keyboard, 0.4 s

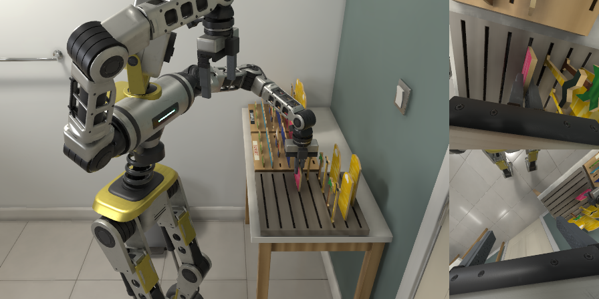R -16 369 874, 0 100 0, 48 0 88, 110. L 261 840 1175, 0 100 0, 100 0 -1, 5. Base. Camera 927, -1 54 84, 100 1 0

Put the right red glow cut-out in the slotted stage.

L> d3 r35 w16 x5
